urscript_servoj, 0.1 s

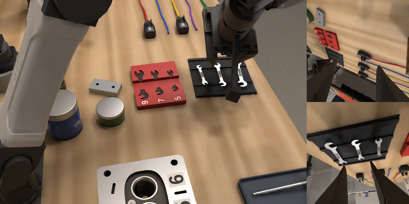R joints 19 32 84 46 58 -60, 477 -97 824, 8 58 -81, -99 12 -2, 46. L joints 31 -35 126 56 80 26, 215 151 932, 36 -42 -84, 20 91 -37, 75. Camera 242 -621 1284, 10 69 -72, 98 -17 -3
servoj([0.3299, 0.5544, 1.4616, 0.8049, 1.0190, -1.0389]) # right
rq_move(97) # right
servoj([0.5344, -0.6057, 2.2064, 0.9833, 1.3921, 0.4552]) # left
rq_move(0) # left

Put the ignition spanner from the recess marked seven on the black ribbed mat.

servoj([0.3029, 0.4983, 1.4254, 0.8977, 1.0131, -1.0618]) # right
rq_move(84) # right
